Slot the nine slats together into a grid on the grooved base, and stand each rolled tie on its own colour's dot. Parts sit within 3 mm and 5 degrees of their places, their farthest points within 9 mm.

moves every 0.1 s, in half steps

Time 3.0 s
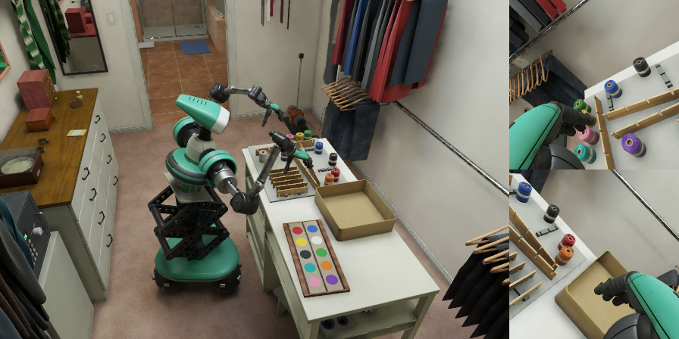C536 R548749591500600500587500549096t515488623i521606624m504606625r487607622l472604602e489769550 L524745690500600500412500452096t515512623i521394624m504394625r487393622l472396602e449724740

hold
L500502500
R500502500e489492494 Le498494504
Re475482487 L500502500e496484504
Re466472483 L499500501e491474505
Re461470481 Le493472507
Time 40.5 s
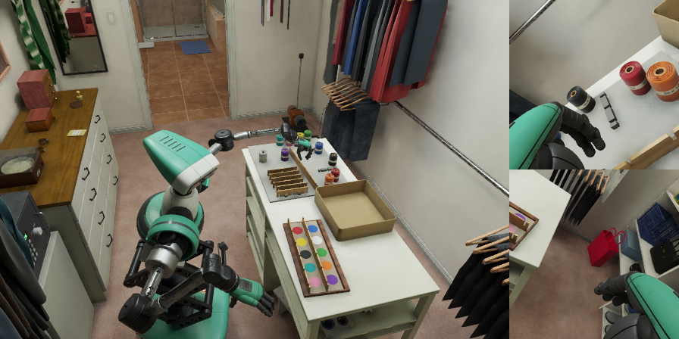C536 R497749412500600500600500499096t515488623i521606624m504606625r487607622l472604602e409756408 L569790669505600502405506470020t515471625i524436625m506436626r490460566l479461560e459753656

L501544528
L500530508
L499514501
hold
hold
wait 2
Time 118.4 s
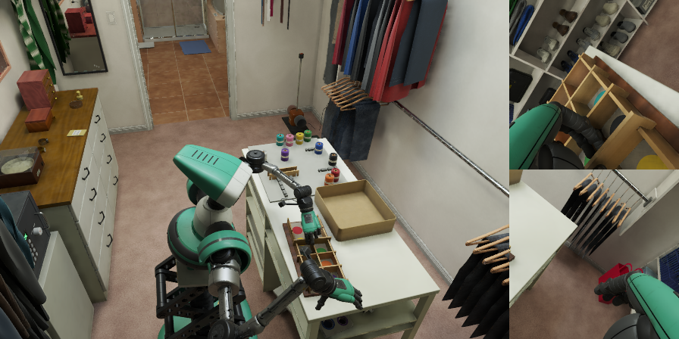C536 R563749414500600500597500525096t515488623i521606624m504606625r487607622l472604602e480756388 L561803527524597501495500600012t514465623i524439626m507437624r490458560l478460555e501760617

L500490503t502504501m499497501r500502506l501501504
L500476503500498503500t501497500i500503499m500501500r500501504l501501503
L499462501500498506500t500488497i499505498m500505498r500499499l500499499
L496462504501496510500t501485496i499506498m500507498r500500497l501500497
L494470508502492517500t500503501i500498501m500499501r500500502l500500501
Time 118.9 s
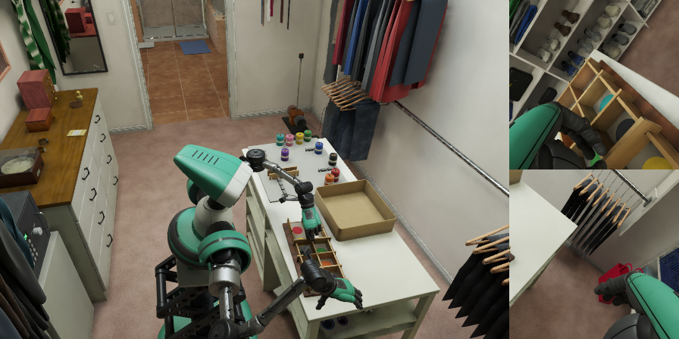C536 R563749414500600500597500525096t515488623i521606624m504606625r487607622l472604602e480756388 L561796528520598502494500600002t516459622i523444624m506440624r490460563l479460557e501757617

L491486511503488524500m500499502r500500502l500500502
L491496511503488527500r500500502l500500502
L492502509502488523500r500500501e504492496
L495508507501492513500
L497512503
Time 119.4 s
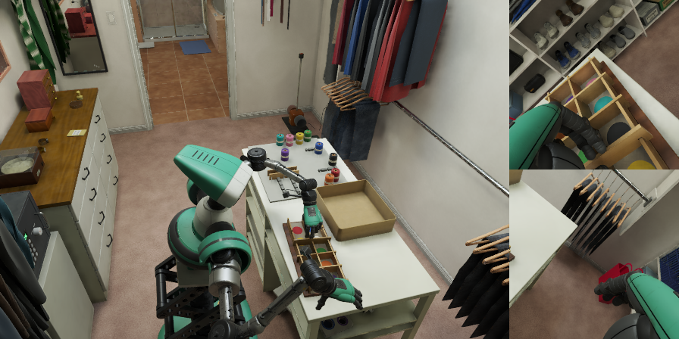C536 R563749414500600500597500525096t515488623i521606624m504606625r487607622l472604602e480756388 L558796531501600504485496599012t515467624i523440626m506439626r490460566l479461559e502755616

L499516501500500503500
L499520499
L500522500
L500522500i501498500
L500518500i501497500m501498500
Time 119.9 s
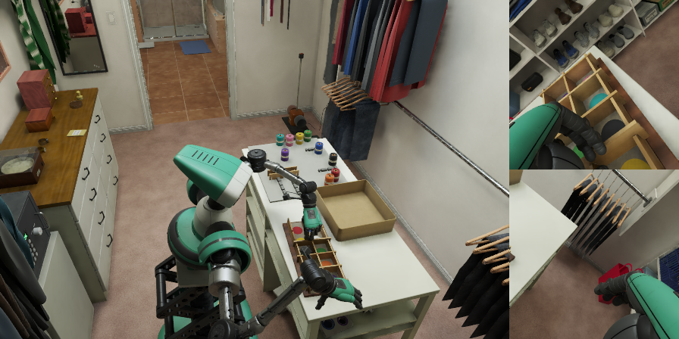C536 R563749414500600500597500525096t515488623i521606624m504606625r487607622l472604602e480756388 L558800531500600504485496599010t515467624i523442625m506441624r490460566l479461559e502758616

Li501496501m501497501
Li501495501
Li501494501m500495502
L499506499
L499512499i501493502
L500518497m500494503
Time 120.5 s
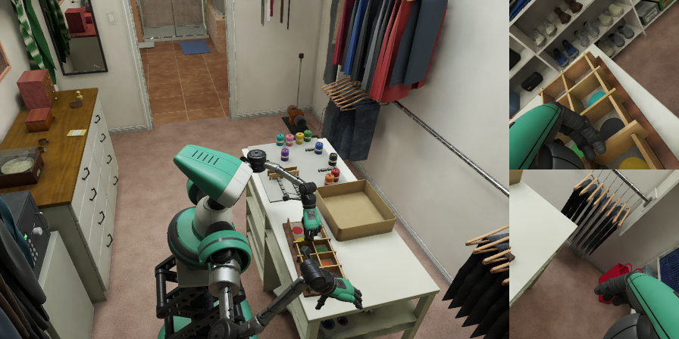C536 R563749415500600500597500525096t515488623i521606624m504606625r487607622l472604602e480756388 L558801531500600504485496599011t515467624i524441624m506441624r490460566l479461559e502758616

L500520497i501493503
L500520497i501492503m501494503
hold
Li501491502m501493503
L500500497i501490502
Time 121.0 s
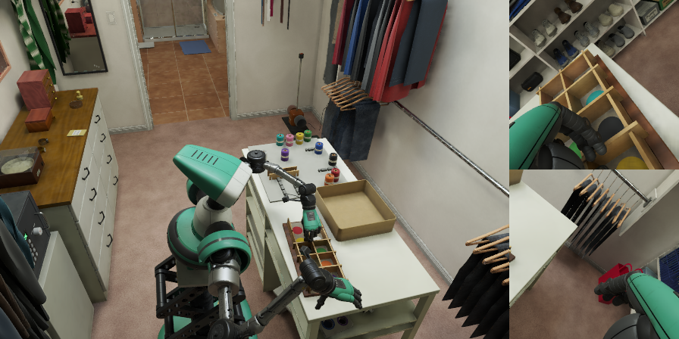C536 R563749415500600500597500525096t515488623i521606624m504606625r487607622l472604602e480756388 L558802531501600503485497599010t515467624i523442625m506441624r490460566l479461559e502759616

L500484497i501489502m501492503
L502482496i501490502m500492503
Li501495501m500498501
Li500505499m499504499
L499498501i499507499m500505498
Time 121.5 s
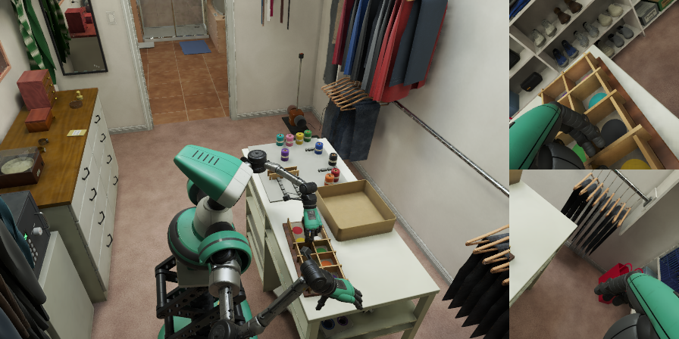C536 R563749414500600500597500525096t515488623i521606624m504606625r487607622l472604602e480756388 L558800530500600504485496599018t515467624i524433627m507435627r490460566l479461559e502758615

Lm500504498
Lm500502499
L500490500t500502500i500500499m500499500
L500472500i500499500m500499500e500480500
L496464520
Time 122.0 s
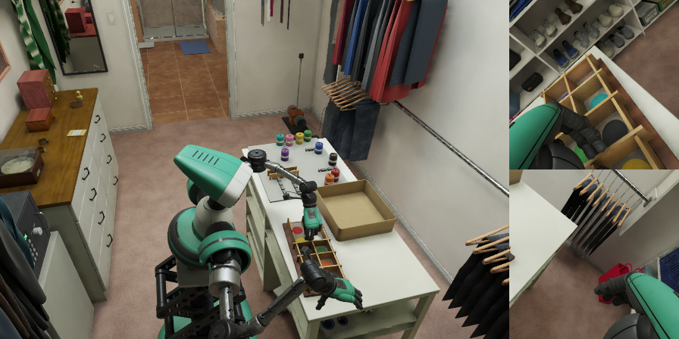C536 R563749414500600500597500525096t515488623i521606624m504606625r487607622l472604602e480756388 L558798531500600504485496599015t515468624i523438625m507438625r490460566l479461559e502757616

L491468556500500497500
L485478588499498496500
L483486607499498496500
L481494614499498496500e426502558
L481496614499498496500
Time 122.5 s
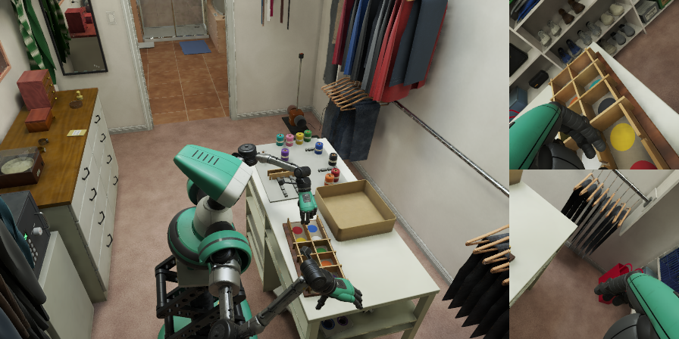C536 R563749415500600500597500525096t515488623i521606624m504606625r487607622l472604602e480756388 L555792552504600503483497599016t515469624i523438626m507438625r490460566l479461559e489756628

L482498615500498494500
L481500614500498494500
L482500615499498493500
L482500615499498493500e428498527
L482500612499498493500e431496522
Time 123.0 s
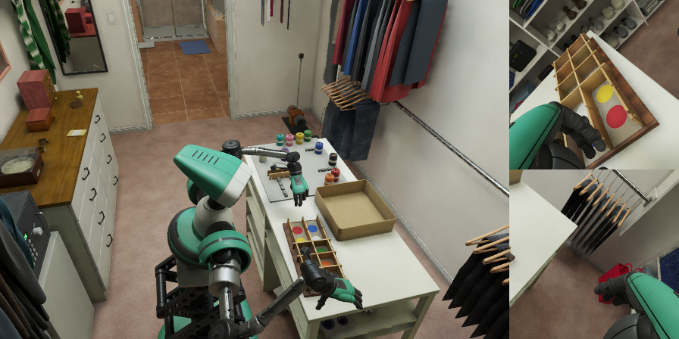C536 R563749414500600500597500525096t515488623i521606624m504606625r487607622l472604602e480756388 L550792582510599502481500598016t515469624i523438626m507438625r490460566l479461559e469757638

L482500612499498493500e437498516
L481500614499498493500e444500512
L482500615499496493500e451498509
L482502615500496494500
L482500612500498494500
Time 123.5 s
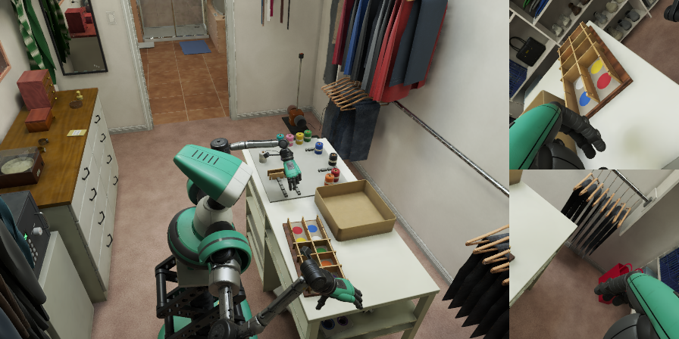C536 R563749414500600500597500525096t515488623i521606624m504606625r487607622l472604602e480756388 L546792612517599501479502598016t515469624i523438626m507438625r490460566l479461559e454757641

L482502612499498493500
L482502612499498493500
L481504614500498494500
L481508614500498494500
L483512607
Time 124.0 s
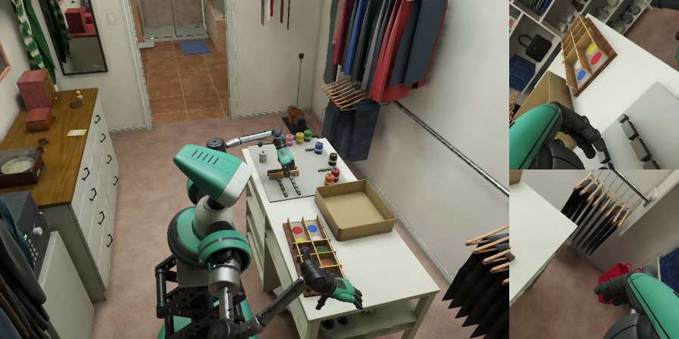C536 R563749414500600500597500525096t515488623i521606624m504606625r487607622l472604602e480756388 L541793641523597500478505597016t515469624i523438626m507438625r490460566l479461559e450757641

L485516594500498497500
L490522570
L495526542501500499500
L498522518501500499500
L498512504
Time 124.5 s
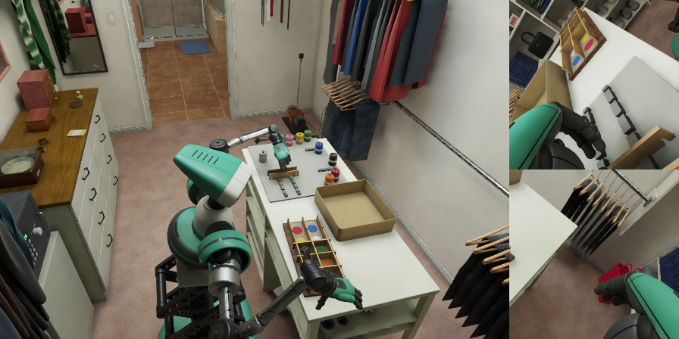C536 R563749414500600500597500525096t515488623i521606624m504606625r487607622l472604602e480756388 L539799657525597500477506597016t515469624i523438626m507438625r490460566l479461559e454759641

hold
hold
hold
hold
L501506499
L503514497
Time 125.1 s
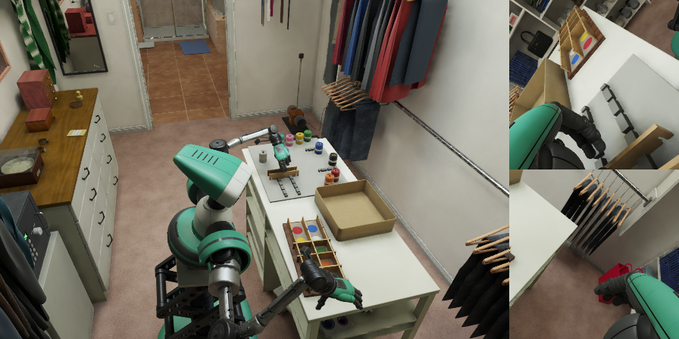C536 R563749414500600500597500525096t515488623i521606624m504606625r487607622l472604602e480756388 L539800657525597500477506597016t515469624i523438626m507438625r490460566l479461559e453759641

L501522499e501496501
L501526499
L500526500
L500526500
L499520501
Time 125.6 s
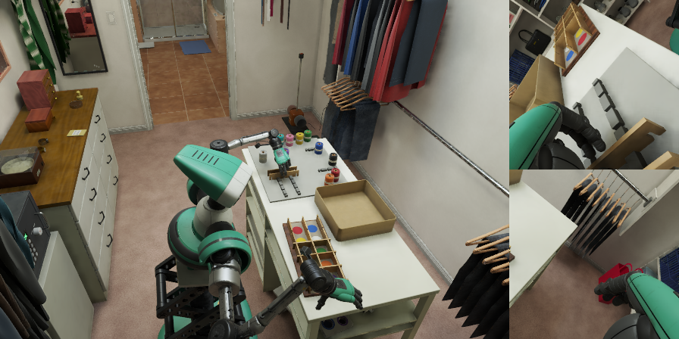C536 R563749414500600500597500525096t515488623i521606624m504606625r487607622l472604602e480756388 L539806657525597500477506597016t515469624i523438626m507438625r490460566l479461559e453759641

L500512500
L500506500
hold
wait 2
Lt500495500i500506500m500505500
hold
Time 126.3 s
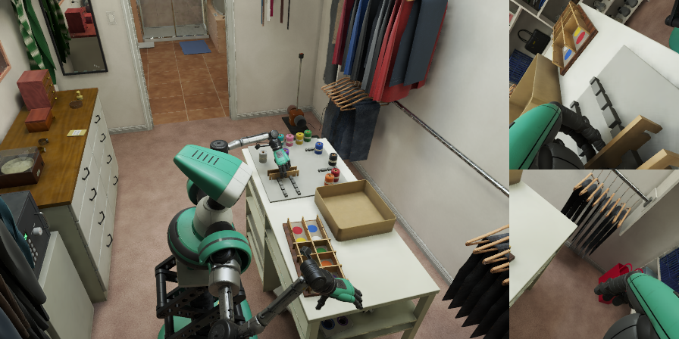C536 R563749414500600500597500525096t515488623i521606624m504606625r487607622l472604602e480756388 L539808657525597500477506597014t515468624i524439626m507439625r490460566l479461559e453760641

Li500507499m500505500
Lt500496500i500507499m500505500
Lt500496500i500506500m500505500
Lt499500500i500502500m500505500
Lt500497499i499502499m500501499
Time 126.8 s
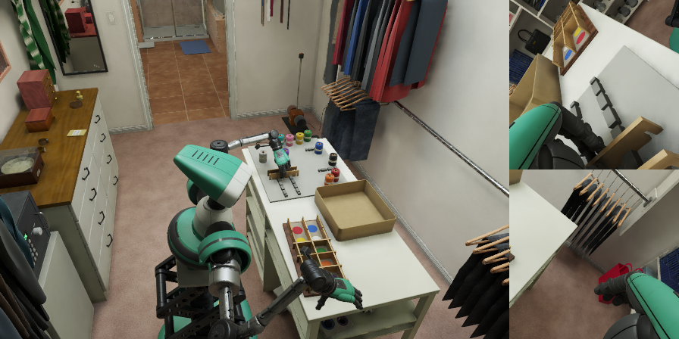C536 R563749414500600500597500525096t515488623i521606624m504606625r487607622l472604602e480756388 L539808657525597500477506597003t515464625i524447626m507446626r490460566l479461559e453760641

Lt501491497i499504498m499503498r500499498l500500499
Lt502485495i498506497m499504497r500500497l501500497
Lt501485495m499505497r500500497
L500488500i498508497m500506497r500500497l501499497
L500472500r500500497
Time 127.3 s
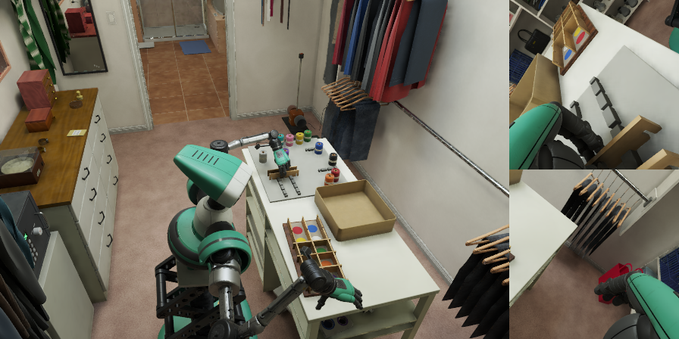C536 R563749414500600500597500525096t515488623i521606624m504606625r487607622l472604602e480756388 L539807657525597500477506597001t515462624i523447625m506446625r490460562l479461556e453760641

L500446494r500500497l500500498
L502420485r500500497l500500498
L506408465
L510412442501502501500r500499497l500499498
L513426419
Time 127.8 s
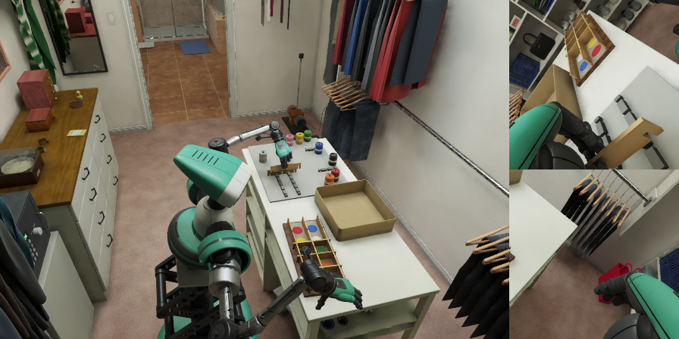C536 R563749414500600500597500525096t515488623i521606624m504606625r487607622l472604602e480756388 L541788650525597501477505597001t515462624i523447625m507446625r490460558l479460553e453756641

L517444402
L519464392497502500500t502486495r500499499l500499499
L520478388
L519486386499504499500e506492500
L519494386r499499499
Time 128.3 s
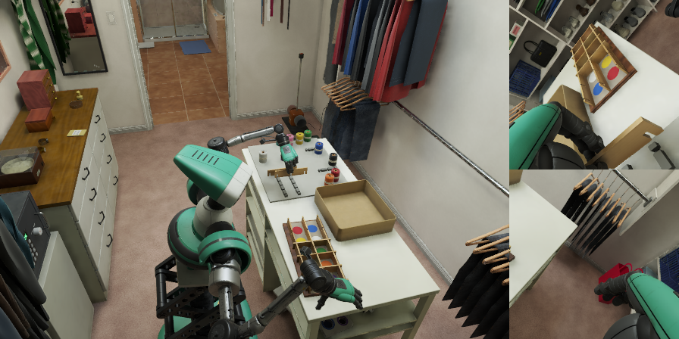C536 R563749414500600500597500525096t515488623i521606624m504606625r487607622l472604602e480756388 L545779623525597500479505598001t515462624i523447625m507446625r490458556l478458551e452755641

L519496386
L519500386499502501500
L519498386500504500500
L521498385499504499500
L519500383
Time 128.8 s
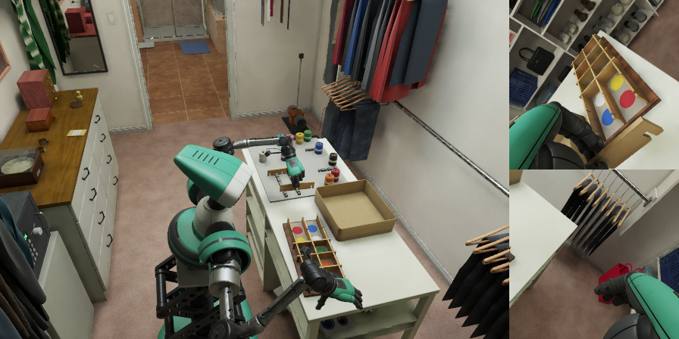C536 R563749414500600500597500525096t515488623i521606624m504606625r487607622l472604602e480756388 L550779593525597500482505598001t515462624i523447625m507446625r490458556l478458551e461755640

L519502386499502499500e550494487
L519504386e559494482
L519506386500502500500e564492478
L518516388500502500500e567498473
L519522389499502499500e564498470
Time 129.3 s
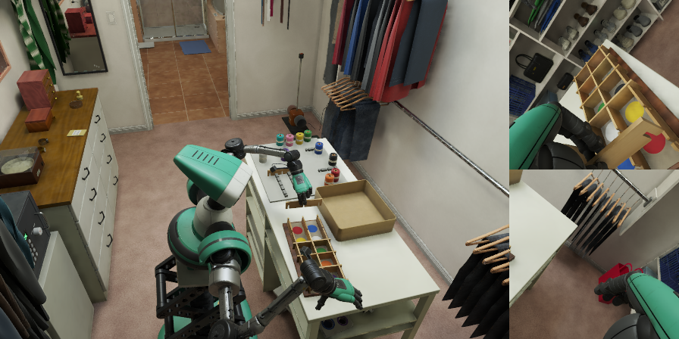C536 R563749414500600500597500525096t515488623i521606624m504606625r487607622l472604602e480756388 L556781563525597500483504598001t515462624i523447625m507446625r490458556l478458551e477754635

L517534402499502499500
L511548423
L507552451499502499500
L503548479
L502532496
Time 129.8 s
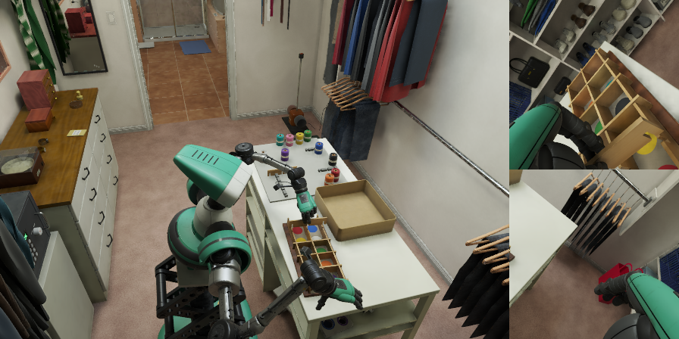C536 R563749414500600500597500525096t515488623i521606624m504606625r487607622l472604602e480756388 L558792546525597499485505599001t515462624i523447625m507446625r490458556l478458551e487757629

hold
hold
hold
L500502500500498500500
L501504499499496501500
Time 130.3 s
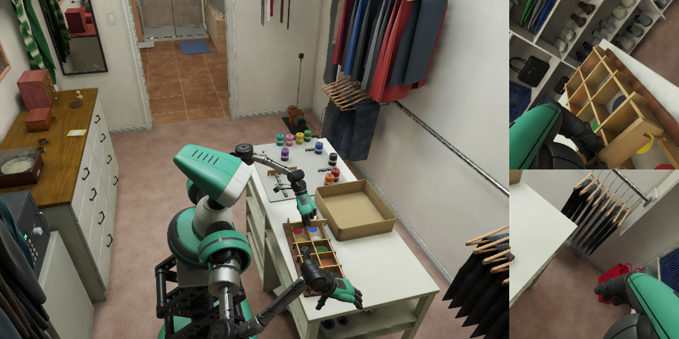C536 R563749414500600500597500525096t515488623i521606624m504606625r487607622l472604602e480756388 L559794546525597499484505599001t515462624i523447625m507446625r490458556l478458551e487758629

L501506499
L500506500500498500500
L500504500
L500502500
hold
hold
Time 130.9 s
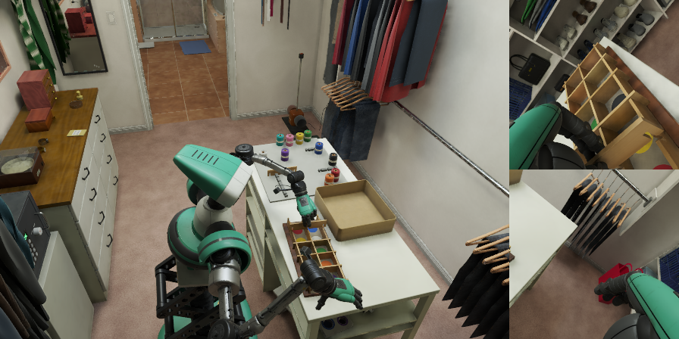C536 R563749414500600500597500525096t515488623i521606624m504606625r487607622l472604602e480756388 L559795546525597499482506598001t515462624i523447625m507446625r490458556l478458551e487758629

hold
L500500500
L500502500
L500506500
L499508501
L499512501
L499514501
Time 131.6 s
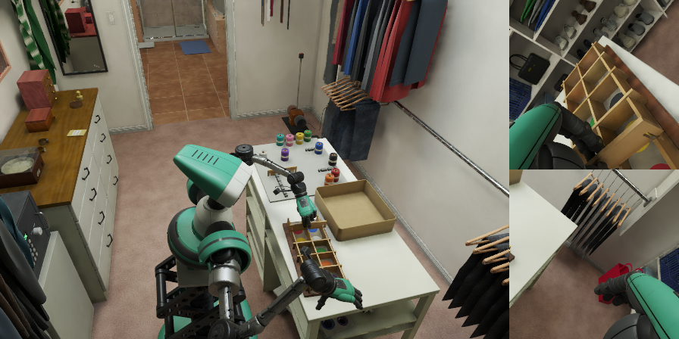C536 R563749414500600500597500525096t515488623i521606624m504606625r487607622l472604602e480756388 L559797546525597499482506598000t515462624i523447625m507446625r490458556l478458551e486759629

L499514499
L499516499
L499516499
L500516500e499500501
L500516500
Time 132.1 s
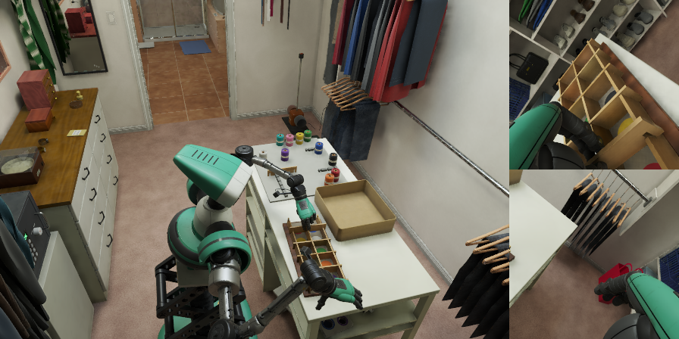C536 R563749414500600500597500525096t515488623i521606624m504606625r487607622l472604602e480756388 L559801545525597499482506598000t515462624i523447625m507446625r490458556l478458551e486760629

L499514501
L499510501
hold
hold
Lt501493498i499504498m499503499
Lt500499500i500500501m500500501
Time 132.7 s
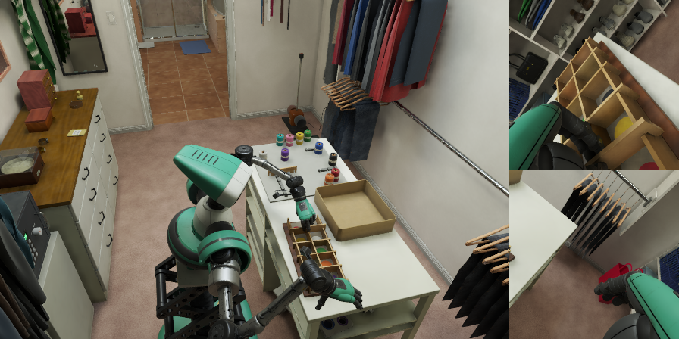C536 R563749414500600500597500525096t515488623i521606624m504606625r487607622l472604602e480756388 L559803545525597499483506598001t515463624i523447625m506446625r490458556l478458551e486761630

Lt500501500i500499500m500499500
Lt500501500i500498500m501498500
Lt500502500i500496500m500497500
Lt500502500i500497500m500496501
Lt500504500i500497500m500494501
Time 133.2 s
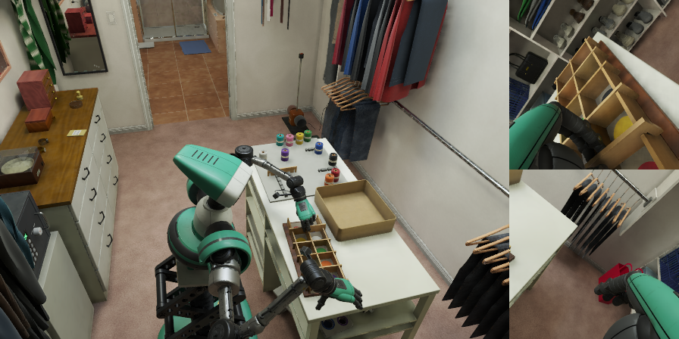C536 R563749414500600500597500525096t515488623i521606624m504606625r487607622l472604602e480756388 L559803546525597499482506598007t515466625i523443626m506445624r490458556l478458551e486761630

Lm501493501
Lt500500499m501493502
hold
L501494499t500499500m500495503
L503480500500500503500m500495502
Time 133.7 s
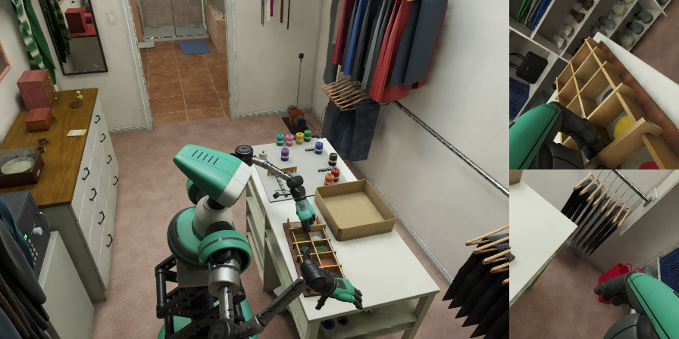C536 R563749414500600500597500525096t515488623i521606624m504606625r487607622l472604602e480756388 L559802546525597499482506598012t515467624i523442626m507438625r490458556l478458551e486761630

L506468500501500504500
L510462505501500507500i500498499m500501499r500500503l501502502
L516468509505500514500r500501504l500501503
L527478516507502523500i500498500m499502500r500502507l500502506
L530490516507502526500
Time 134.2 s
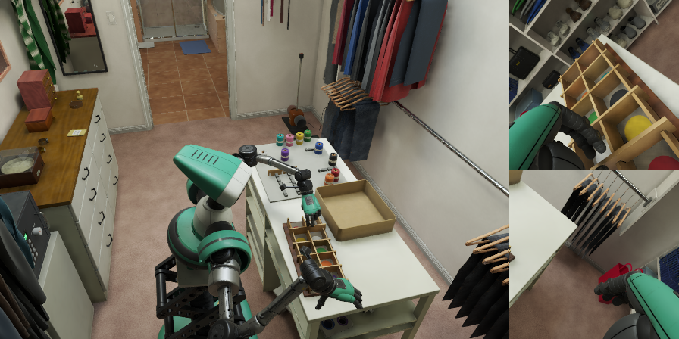C536 R563749414500600500597500525096t515488623i521606624m504606625r487607622l472604602e480756388 L563795548512599502483500599013t515467624i523439625m506439625r490460562l478460556e491757626

L527498516506502524500r500500504l500500503
L518504511503502519500r500500502l501500502
L509510508502502511500r500500502
L503516503
L500520500r500500501l500500501e500500500
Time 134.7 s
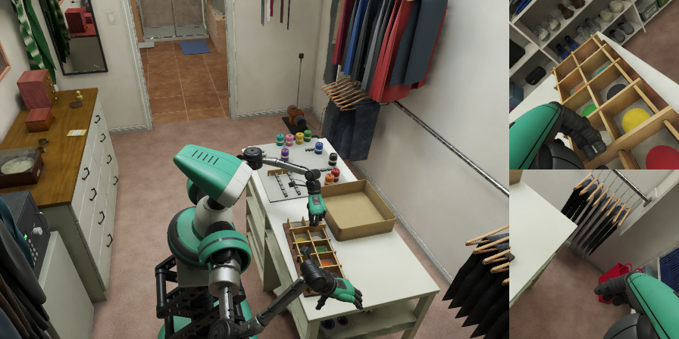C536 R563749414500600500597500525096t515488623i521606624m504606625r487607622l472604602e480756388 L566797550500600504485496599013t515467624i523439626m506439625r490460565l479461559e497757621

L500520500
L501520501
L500518500
Ll501500500
hold
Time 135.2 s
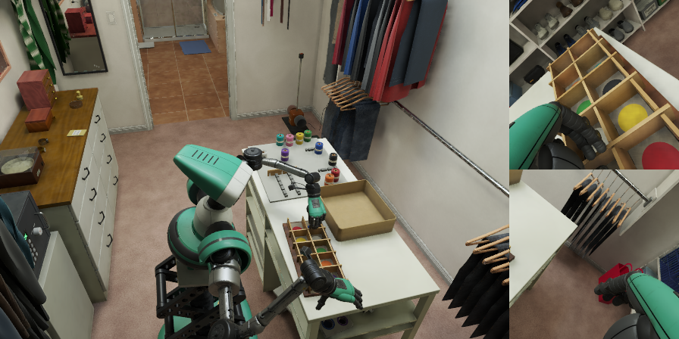C536 R563749414500600500597500525096t515488623i521606624m504606625r487607622l472604602e480756388 L566801550500600504484496599013t515467624i523439626m506439625r490460566l479461559e497758621

hold
hold
L500506500
L500512500
L500516500
L499520501
